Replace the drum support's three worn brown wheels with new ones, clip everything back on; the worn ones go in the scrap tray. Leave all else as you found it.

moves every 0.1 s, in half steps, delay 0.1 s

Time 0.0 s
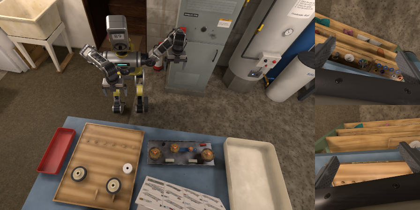C556 R447708405500600500600500505110e402672458 L538689449500600500600500505110e544668512

hold
R500496500 L500496500
R500486500e500486500 L500486500e500486500
R500474500e500470500 L500472500e502470501
R500460500e500460500 L500460500e500460500
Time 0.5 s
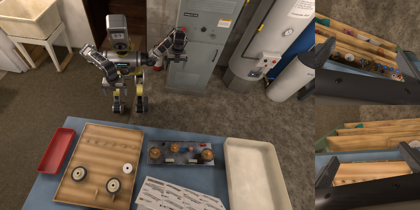C556 R447706405500600500600500505110e402671458 L538687449500600500600500505110e544667512

R500450500e503460499 L500452500e497456498
R500450500e506462499 L500450500e495456497
R500456500e503462499 L500456500e498460499
R500460500e500460500 L500460500e500460500
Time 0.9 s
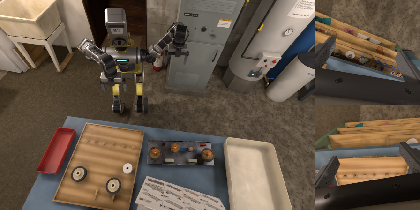C556 R447695405500600500600500505110e403662458 L538676449500600500600500505110e544657511

R500462500e500460500 L500462500e500460500
R500462500e500460500 L500462500e500462500
R500460500e500460500 L500462500e500462500
R500462500e500460500 L500462500e502462501
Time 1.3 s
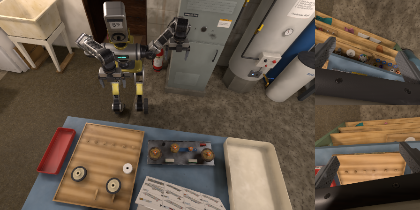C556 R447686405500600500600500505110e403653458 L538667449500600500600500505110e544649511

R500462500e500460500 L500462500e502462501
R500462500e498460499 L500462500e500460500
R500460500e498460499 L500460500e500460500
R500466500e498460499 L500466500e503462502
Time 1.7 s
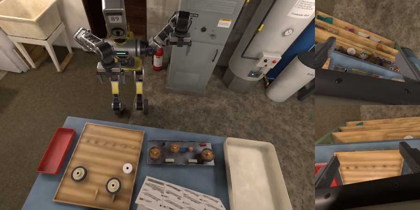C556 R447678405500600500600500505110e403644458 L538659449500600500600500505110e544640511

R500478500e494462501 L500478500e507468504
L500490500
R500498500
hold
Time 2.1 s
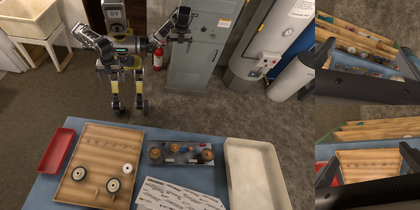C556 R447674405500600500600500505110e402637458 L538655449500600500600500505110e545633512

hold
hold
B500500503
L500500500 B500500511
B500500523
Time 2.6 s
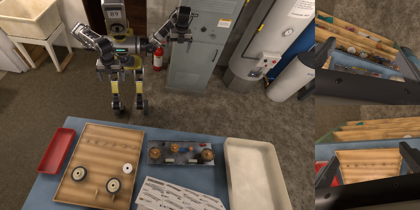C556 R448674405500600500600500506110e402637458 L538654449500600500600500506110e544634512

L502500501 B500500535
R503500499 B500500545
L502500501 B500500554
L501500503 B500500562
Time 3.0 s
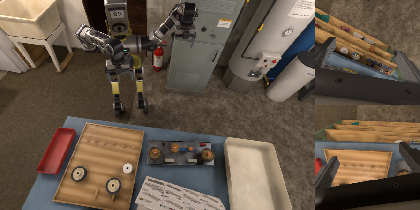C556 R462674407500600500599500517110e409637454 L546655461500600500598500518110e545634523

R502498501 B500500568
B500500573
L502500501 B500500575
B500500575
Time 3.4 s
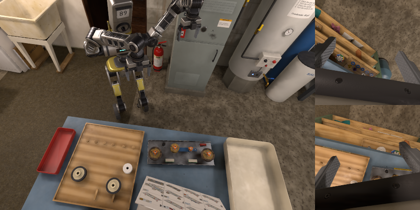C556 R486674414500600500592500538110e424638449 L557655486500600500592500538110e543634544

B500500574
B500500571
B500500565
B500500557
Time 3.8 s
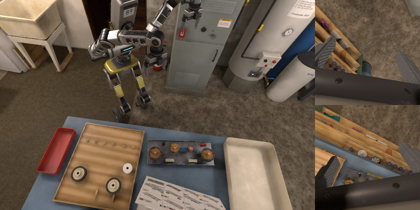C556 R510673427500600500582500558110e441638447 L562655513500600500581500558110e535634567

B500500549
R498500499 L499498497 B500500540
B500500529
L499500497 B500500516
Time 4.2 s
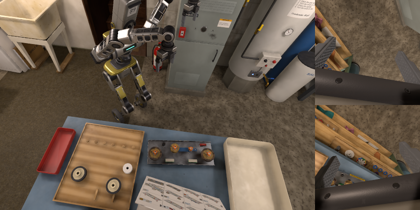C556 R522674437500600500573500569110e453637448 L562654530500600500572500569110e527634581

R499500497 L499500497 B501500505
L499500497 B509500500
B521500500
B533500500
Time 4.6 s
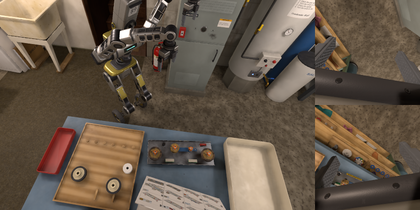C556 R525673437500600500571500570110e455637447 L563654530500600500571500570110e526634582

B544500500
B552500501
B558500501
B562500501
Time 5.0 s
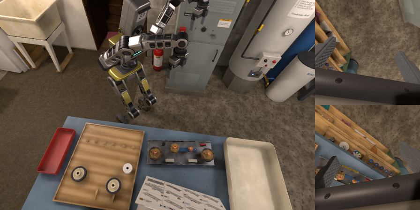C556 R540673422500600500571500570110e468637434 L578654515500600500571500570110e539634569

B562500500
B559500500
B554500500
B547500501
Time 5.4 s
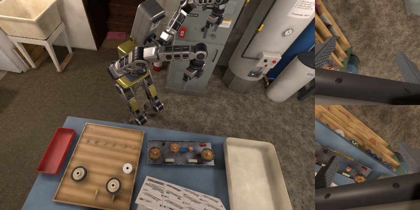C556 R559674403500600500571500570110e488637414 L597655496500600500571500570110e558634550

B537500501
B526500500
B514500500
R496498502
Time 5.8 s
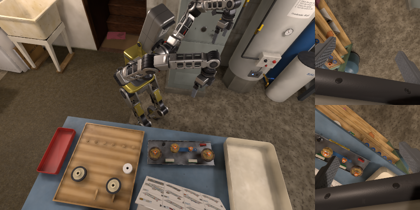C556 R570674392500600500571500570110e500637402 L608655485500600500571500570110e570634537

hold
B501500500
B503500500
B505500500
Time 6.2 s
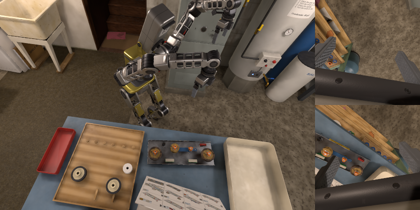C556 R570673392500600500571500570110e501637401 L608654485500600500571500571110e571634537

B506500500
B507500500
B507500500
B507500500
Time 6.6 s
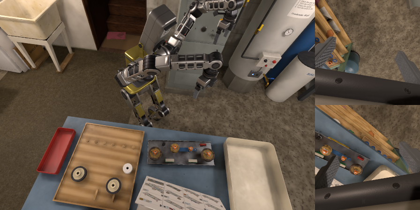C556 R572673390500600500571500570110e502637400 L610654483500600500571500571110e572634535

B508500500
B509500500
B509500500
B510500500
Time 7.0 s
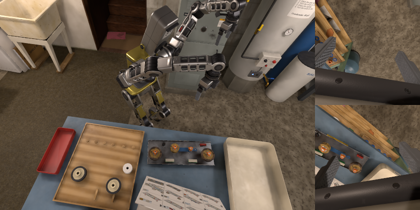C556 R574674388500600500571500570110e505637397 L613655481500600500571500571110e575634532

B510500500
B510500500
B510500500
B511500500
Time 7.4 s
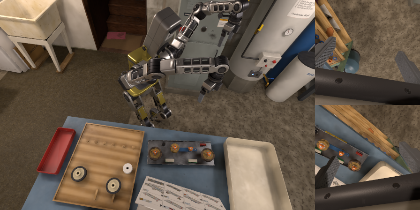C556 R577674384500600500571500570110e508637394 L616655478500600500571500571110e578634529

B511500500
B510500500
B510500500
B509500500
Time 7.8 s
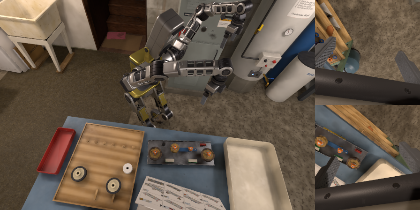C556 R581674381500600500571500570110e511637391 L619655474500600500571500571110e581634526

B509500500
B509500500
B508500500
B507500500
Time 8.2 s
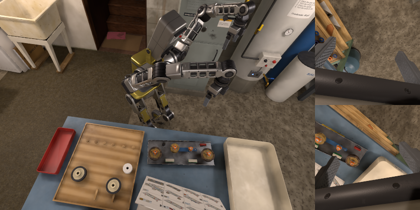C556 R583674378500600500571500570110e514637388 L622654471500600500571500571110e584634523

B507500500
B506500500
B505500500
B504500500
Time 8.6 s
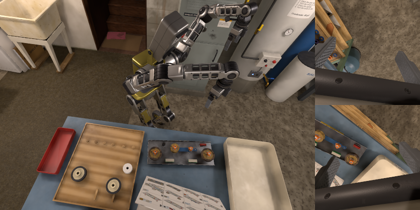C556 R586674376500600500571500570110e516637386 L624655469500600500571500571110e586634521

hold
B502500500
hold
hold
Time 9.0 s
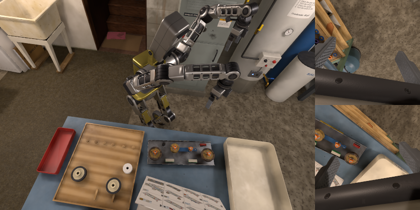C556 R586673376500600500571500570110e517637385 L625654469500600500571500571110e587634520

hold
B501500500
B502500500
B503500500
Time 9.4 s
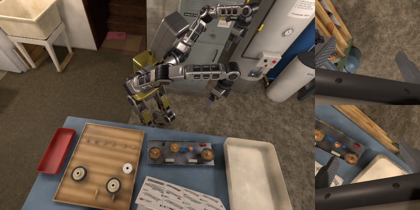C556 R586673375500600500571500570110e517637384 L625654468500600500571500571110e587634520

B503500500
B504500500
B504500500
B505500500
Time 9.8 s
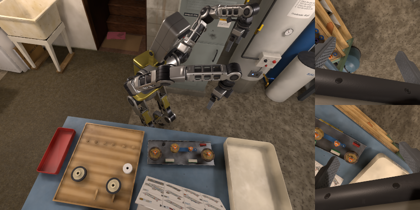C556 R588673374500600500571500570110e518637383 L626654467500600500571500571110e588634519

B505500500
B505500500
B505500500
B505500500
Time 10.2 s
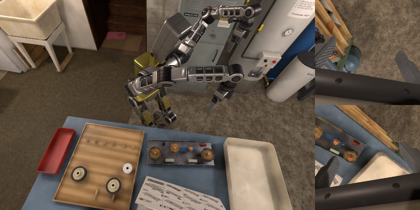C556 R589674373500600500571500570110e520637382 L628654466500600500571500571110e590634517

B505500500
B505500500
B505500500
B504500500
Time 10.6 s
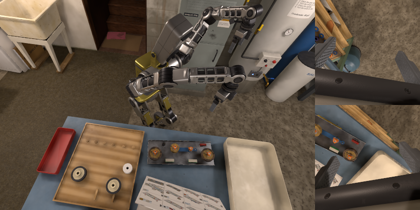C556 R591673371500600500571500570110e521637380 L629654464500600500571500571110e592634516

B504500500
B504500500
hold
B502500500
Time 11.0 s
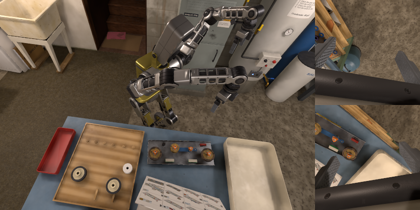C556 R592674370500600500571500570110e523637379 L630655463500600500571500571110e593634514

B502500500
hold
hold
hold
